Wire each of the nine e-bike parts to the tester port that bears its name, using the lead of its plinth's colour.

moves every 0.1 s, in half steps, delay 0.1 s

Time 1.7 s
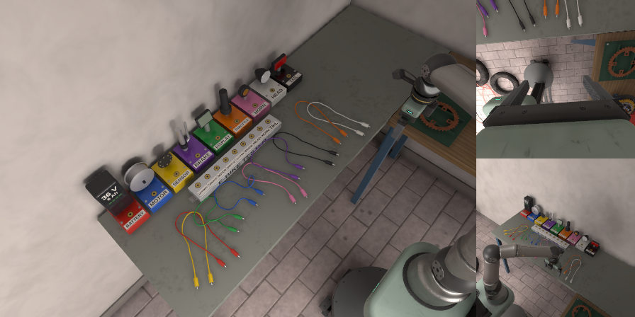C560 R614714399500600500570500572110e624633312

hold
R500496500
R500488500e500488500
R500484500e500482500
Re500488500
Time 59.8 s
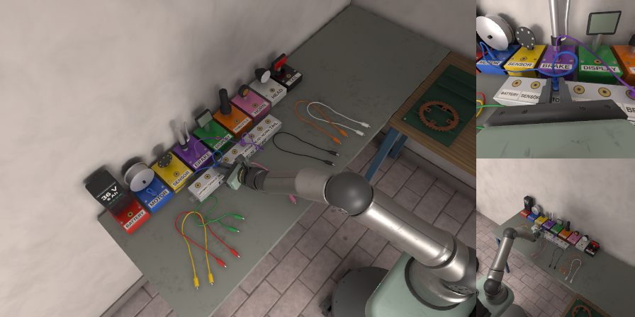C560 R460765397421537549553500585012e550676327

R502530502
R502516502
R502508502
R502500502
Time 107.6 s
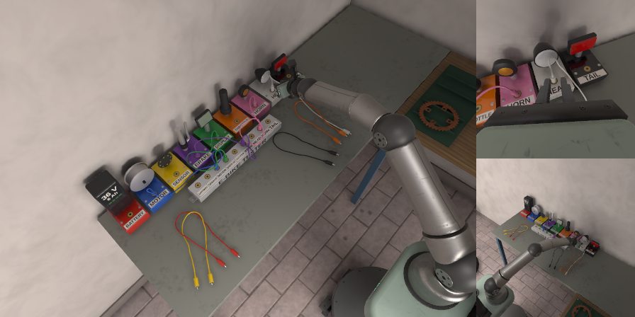C560 R525750480463562569588500547020e588681369

R587442433487506493500
R596456430474508487500
R604472427464506482500
R606490425457500481500
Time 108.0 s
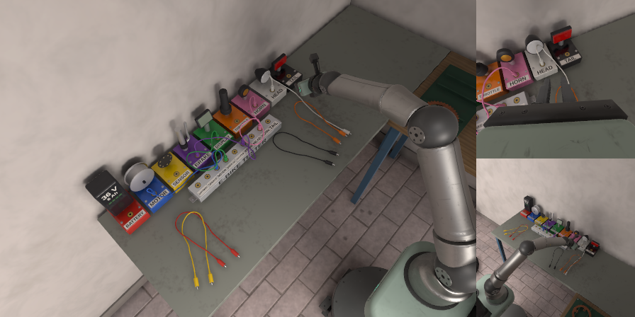C560 R545737465471573562590500543020e599659357

R608506427455492477500
R608522427455480475500
R606536429455472475500
R603554431456468473500
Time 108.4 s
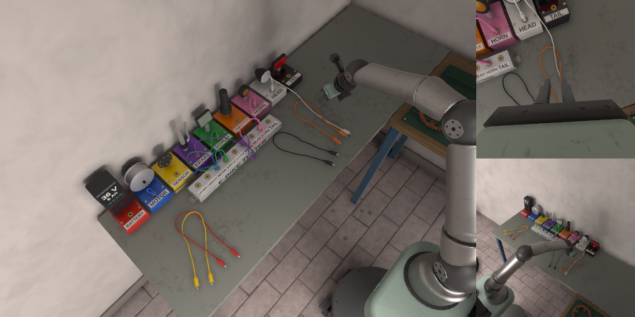C560 R568740449481592533586499551020e614651354

R593572436458466469500
R580590448460464467500
R562596460464466468500
R539588475475470473500
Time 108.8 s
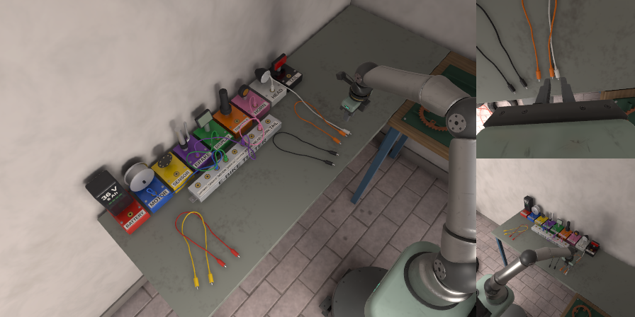C560 R587756436499600501570499572020e620656359

R519566488486478482500e488544536
R507542495493488491500
R504520500
R500506500
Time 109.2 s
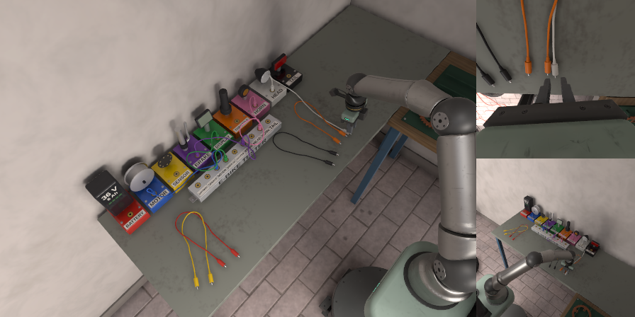C560 R591769434511599492559500581020e618665367

hold
hold
hold
R504504498500500500492
R509512495
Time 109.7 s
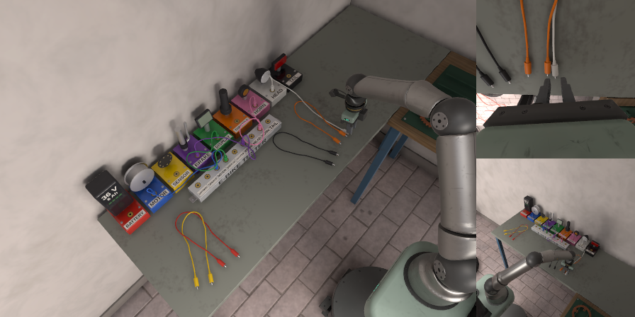C560 R591769434511599492559500581020e618665368

R511520495500502500500
R508526497498504500500
R504526500
R502522500
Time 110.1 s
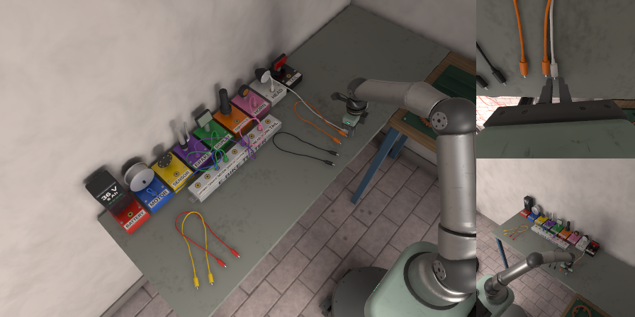C560 R593774433511599491561500580012e618666368

R502514500
R500506500
R500502500
hold
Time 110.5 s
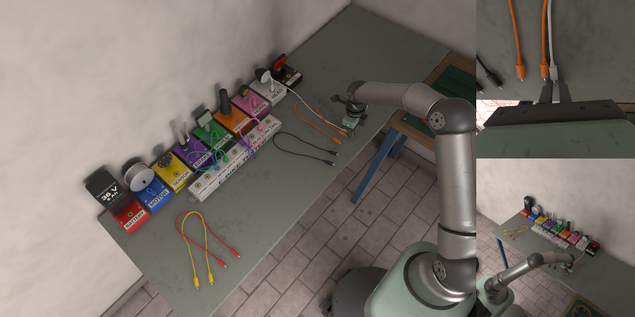C560 R593776433511599491561500580012e618668370

hold
R500500500500500500488
hold
hold
hold
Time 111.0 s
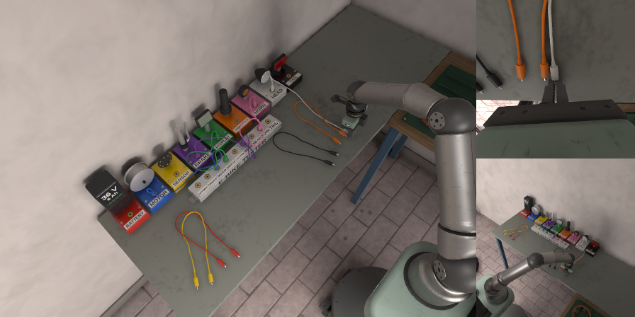C560 R593777433511599491561500580004e618668370

R502498504500498500500
R509496511500494500500
R514498518502492500500
R515500520502492500500
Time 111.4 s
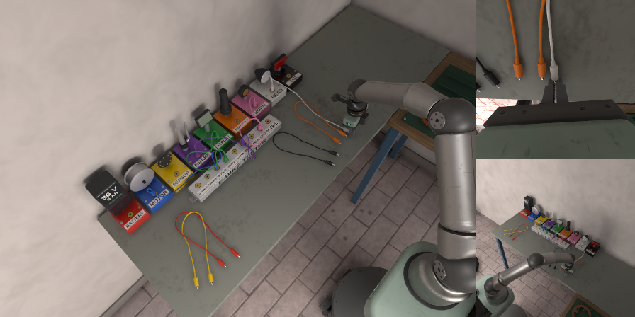C560 R595776434511599492558500581004e619668370

R512502517500492500500
R507502509500492500500
R502502504
hold
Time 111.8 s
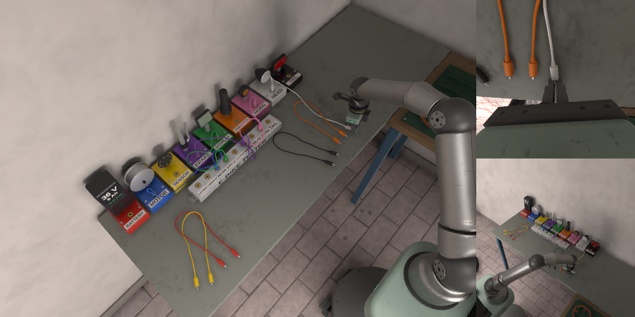C560 R597776437512599493553500585004e620670371

hold
hold
R500500500500500500524
hold
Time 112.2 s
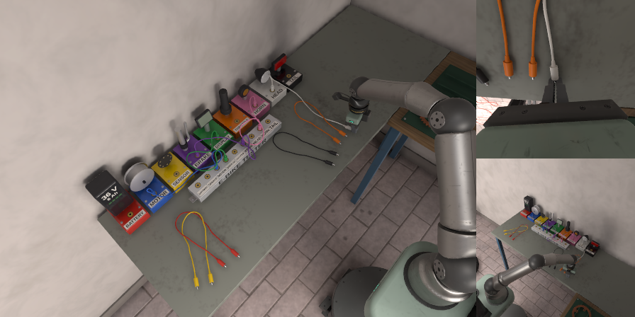C560 R597776437512599493553500585004e620670371

hold
hold
R498500500497500494500
R494498501492500487500
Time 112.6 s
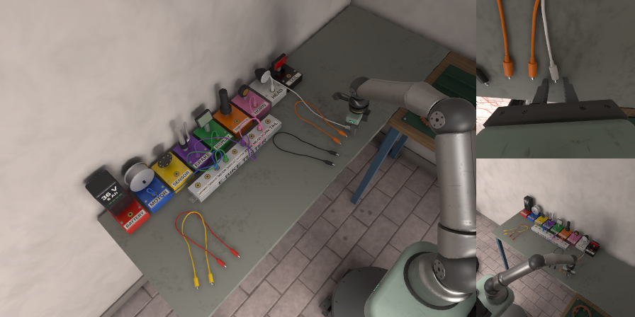C560 R597776437512599493553500585028e620670371

R489498505485500480500
R487498510480500470500
R485498510478500464500
R485498508477500462500
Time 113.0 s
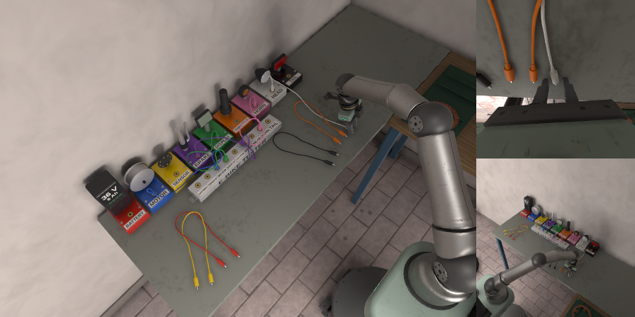C560 R595776439530593481553500585028e611678375

R489498507480500466500
R491500505485500474500
R494500503490500483500
R496500502495500491500
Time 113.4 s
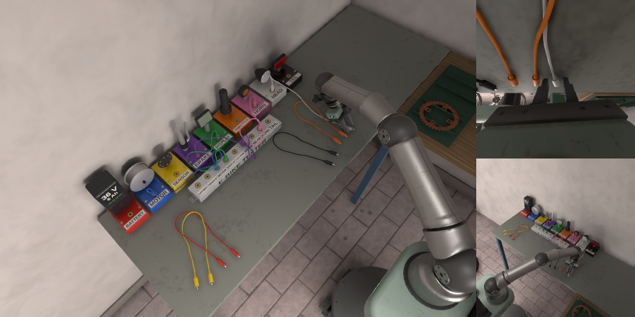C560 R592775440550581469554500584028e598697380

R498500500497500494500
hold
hold
R500500500500500500472
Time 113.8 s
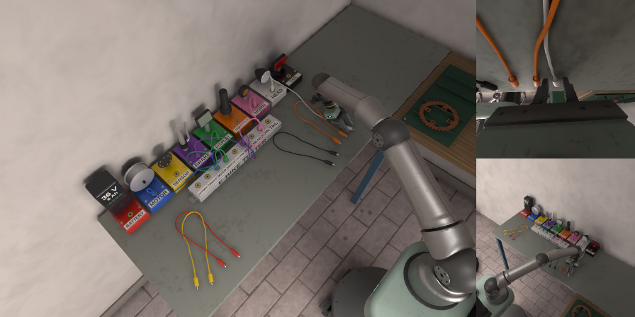C560 R592775440553578467554499584028e596702381

hold
hold
hold
R498498502500500502500
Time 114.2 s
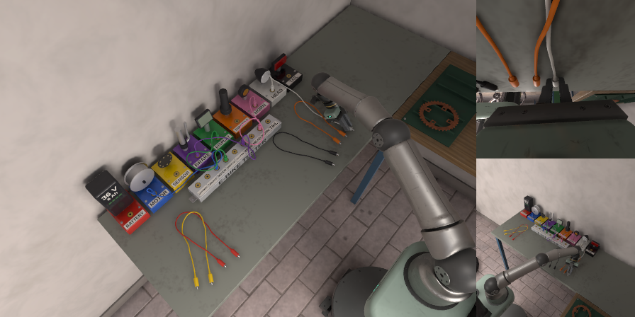C560 R592775440553578467554499584012e595702381

R487478512505502507500
R472456519510508515500
R457442527517518524500
R444442533524524531500
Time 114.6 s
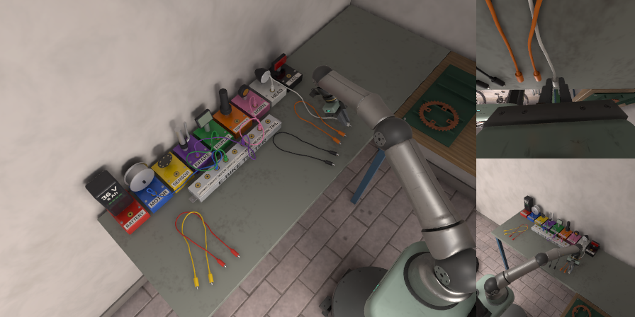C560 R587769443545584469557499582012e596700380

R430444535526526533500
R417448532528528531500
R409454527532526530500
R400456520534526530500
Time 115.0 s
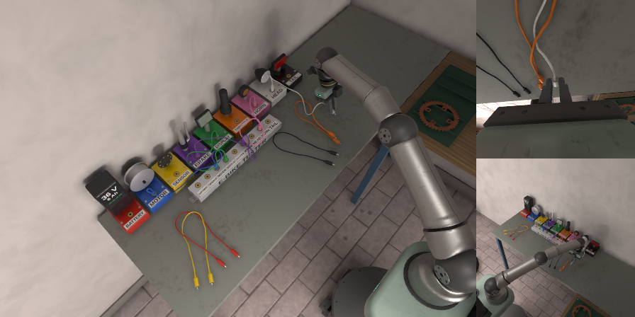C560 R571757451518597482573499568012e597695379

R390460509536524528500
R383466502536522528500
R378472490538516528500
R375480481539510525500e484432452
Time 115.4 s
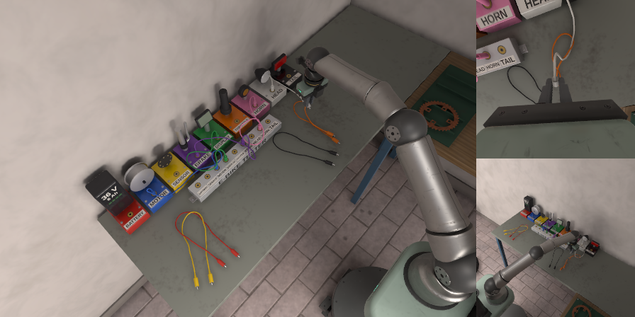C560 R546749452495600508584500554012e595680372

R376488471539498525500
R379496462539486525500
R383506452539482525500
R389516447540480527500
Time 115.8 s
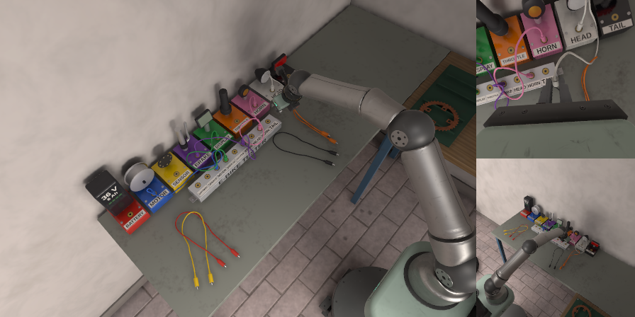C560 R519747445475590535582500557012e591667361

R401530447538482530500
R415544448536484530500
R438552457529488525500
R460550471522492519500
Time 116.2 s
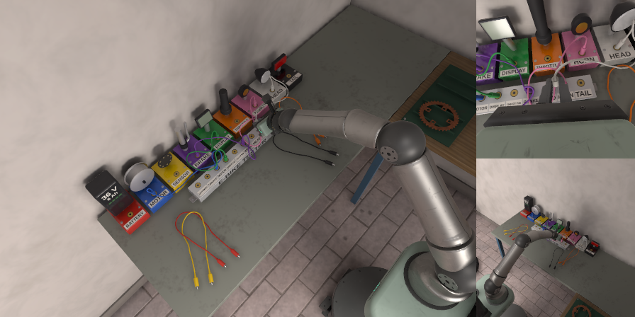C560 R498754433452570553574500567012e581662350

R482534486513496510500
R493514495504498503500
hold
hold
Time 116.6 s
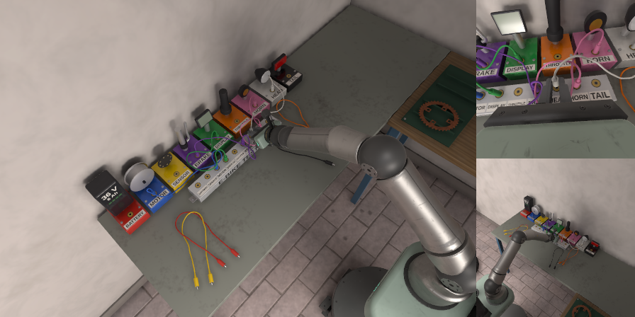C560 R495760431446562557572500569012e570665343

R500502500
hold
hold
hold
R500506502
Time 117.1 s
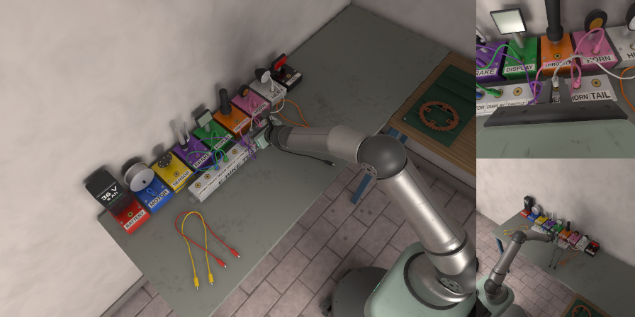C560 R495760431446562557572500569012e570665344

R500514502
R500518502
R500520500
R502526498
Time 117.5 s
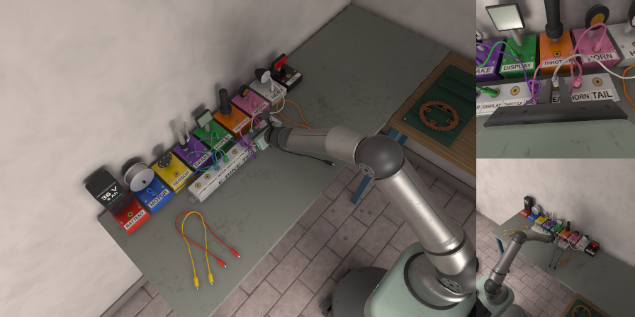C560 R495763431446562557572500569012e569667344

R502538498
R502550498
R504544498
R504546498
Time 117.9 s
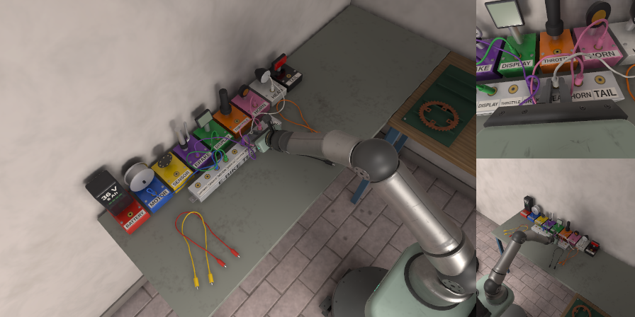C560 R495765431444559558572501569012e567669344

R504542500
R504530500
R502516500
R502506502
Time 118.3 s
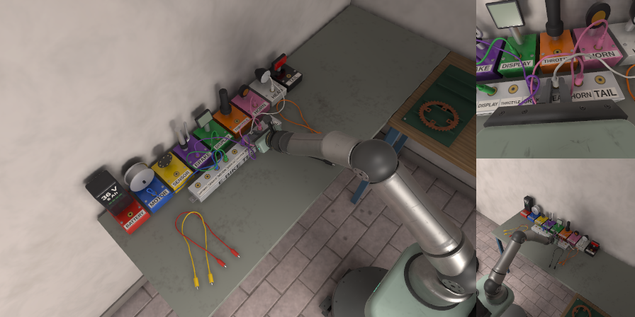C560 R495765431444559558572501569012e566669343

R502500502
R502498502
hold
hold
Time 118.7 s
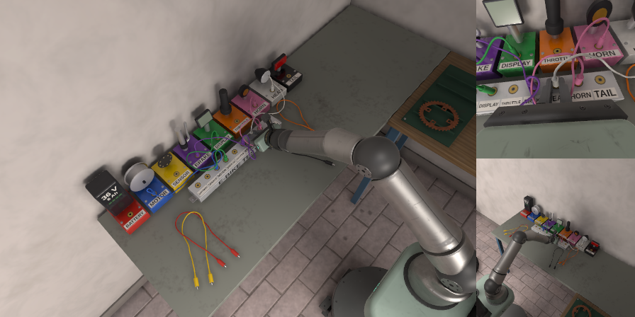C560 R494765431445562556572501569012e568668345

R502498502500500500516
hold
hold
R500500498
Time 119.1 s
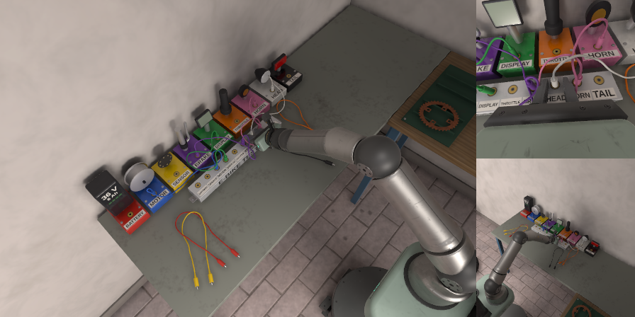C560 R495765431445562556572501569028e569668345

R503486496
R513460490
R528432485500502500500
R548410484500504500500
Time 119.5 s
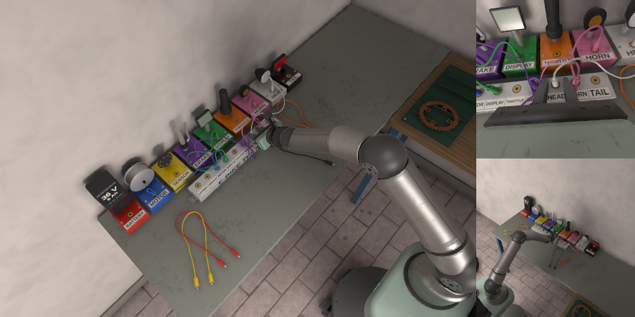C560 R497759429446562557572501569028e571665344

R567408486495506495500
R584420492486510486500
R595442501473512477500
R595464507462512468500e591482533
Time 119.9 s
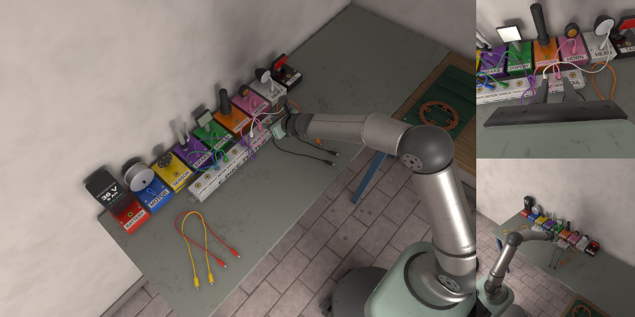C560 R513741427454569555577500564028e586650338

R596482511453508463500
R591500505449502462500
R598516512449498462500
R596530515451492462500
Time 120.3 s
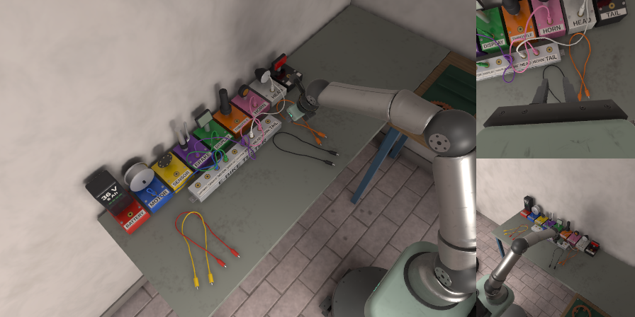C560 R534738429479593529579499561028e602649347

R592544515451490462500
R588560516451490462500
R578574515453488459500
R568584514455484457500
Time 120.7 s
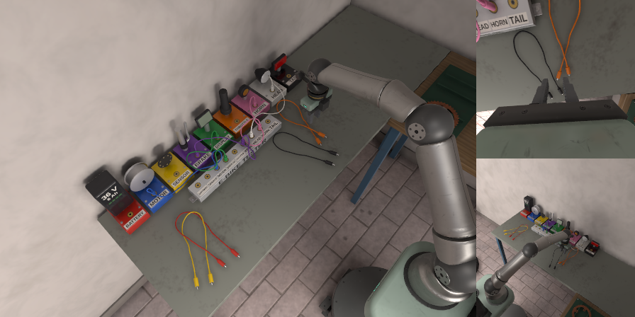C560 R554748432507599492575500567028e601664362

R549584508463484462500
R529578505474486471500
R516558502484490482500
R506536501493494491500
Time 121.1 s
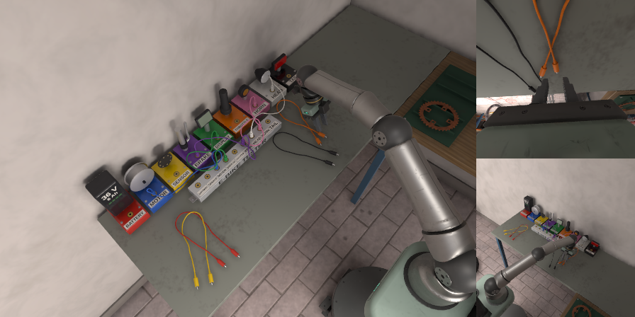C560 R563765434533590470567500574028e591690375

R502514500
R498504500
R500502502500500500500
hold
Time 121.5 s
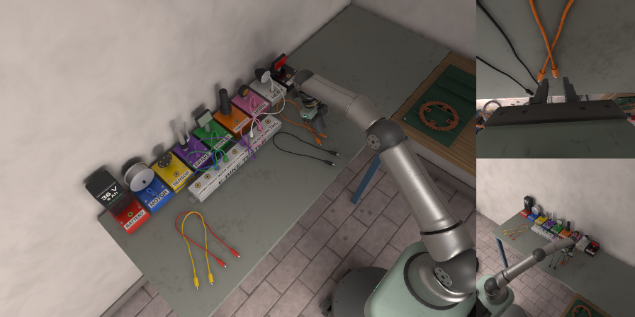C560 R564768434535588470565500576028e589696376

hold
R500512500498494498493
R502524500495488495500
R502530500495486493500
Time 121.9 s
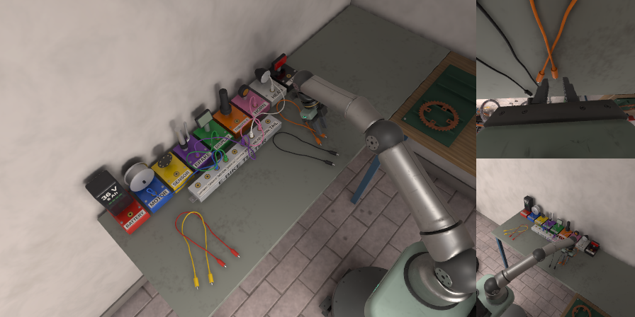C560 R564770434537588470563500578028e588697377

R504528500495488493500
R500522500
R500512500498498498500
R500504500
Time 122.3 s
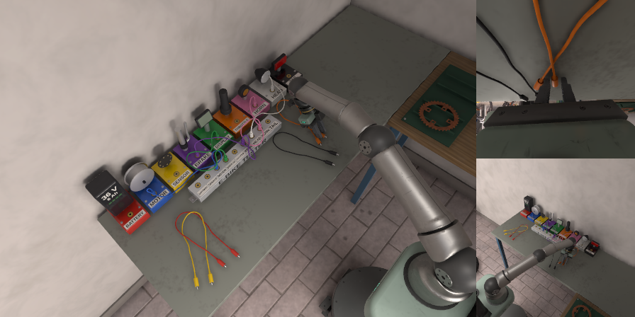C560 R564775434543585470558500582021e585703377

hold
R500500500
hold
R500500500500500500479
R500500500
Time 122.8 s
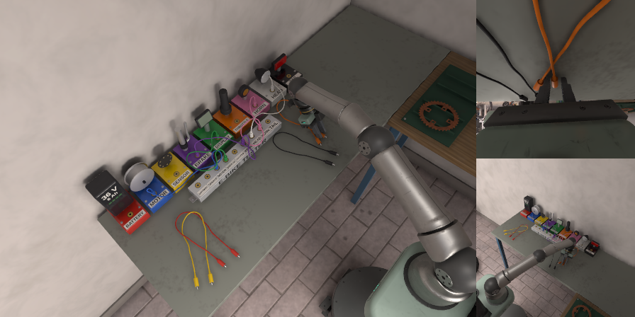C560 R564776434543585469557500582021e585705377

hold
hold
R500496500502500500500
R494472501505502507500
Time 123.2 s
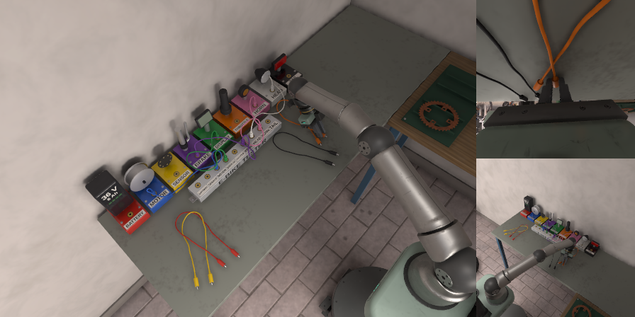C560 R564776434543585470557500582012e585705377

R484444502512504515500
R466428506519510526500
R443424511526514535500
R423428515531514539500
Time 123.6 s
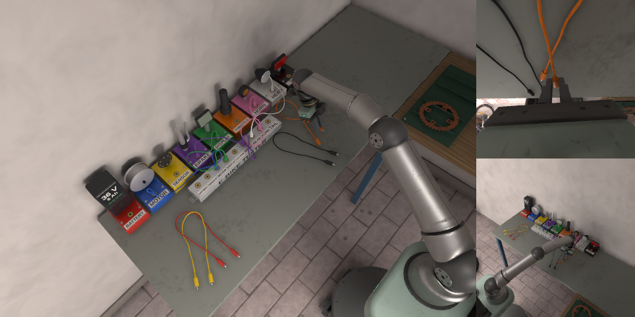C560 R559763435529593478562500579012e589691375

R405436515533514540500
R392446519535512538500e509448473
R382454522535510538500
R372466523537510538500
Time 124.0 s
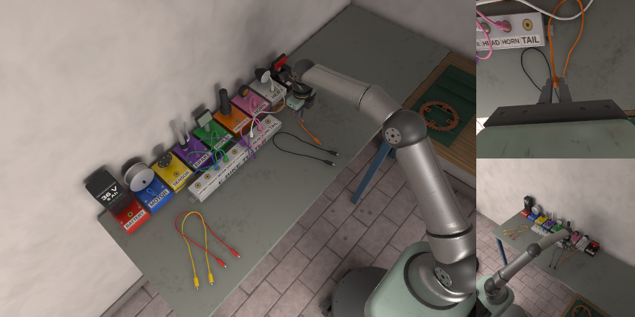C560 R537750439499600502569499572012e592676368

R368476524537508538500
R370486524537502536500
R374496525539494536500
R380508522539490538500
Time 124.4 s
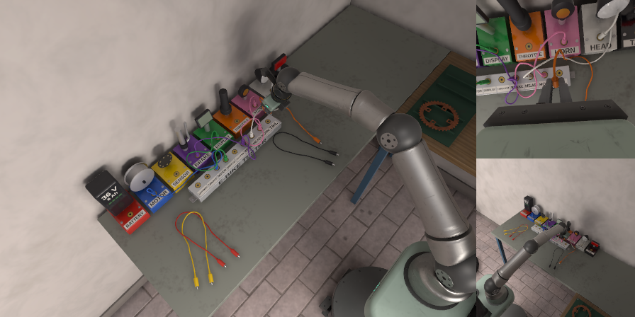C560 R509745444472592528572500570012e587673364

R392520521537490538500
R406534519537492538500
R421546514535494538500
R449552508530494533500
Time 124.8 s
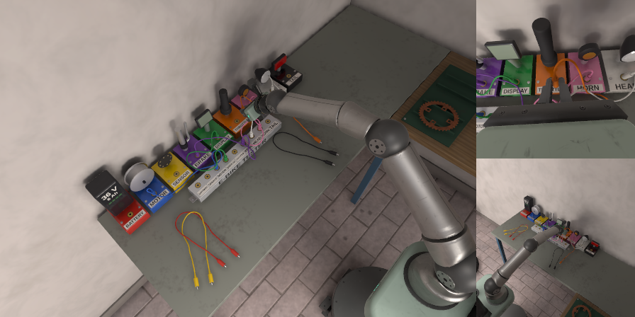C560 R486750448447569548567500574012e581677363

R472552505523496523500
R488536503514498512500
R496518500
hold
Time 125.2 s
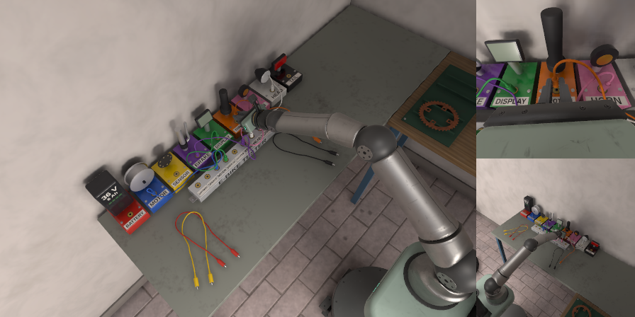C560 R480758449436553556565500576012e575683363

R500504500500500500500
hold
hold
hold
R500510502
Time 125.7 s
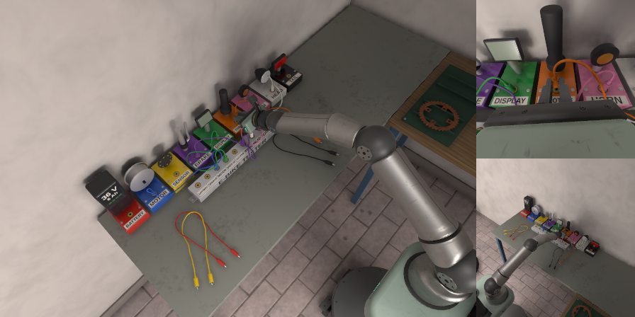C560 R480759449436553556565500576012e575683363

R500518502
R498520500
R498520500
R502532498498500500500
